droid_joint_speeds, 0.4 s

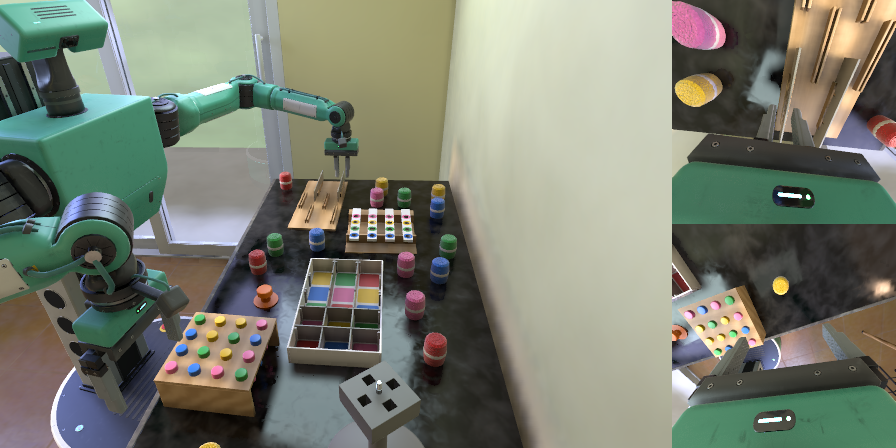R joints 113 72 -101 109 101 -98 38, 509 -414 241, 0 0 -100, 0 -100 0, 110. L joints 80 84 -86 95 89 -83 -71, 501 589 78, 0 -1 -100, -99 -13 0, 23. Torso joints 481. Base. Camera 873 -715 684, -25 82 -51, 96 28 -4

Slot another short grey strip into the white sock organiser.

[0.00, 0.00, 0.00, 0.00, 0.00, 0.00, 0.00, 0.00, -0.03, 0.01, -0.01, -0.01, 0.00, 0.05, -0.03, 0.79, 0.000, 0.000, 0.000, 0.000]
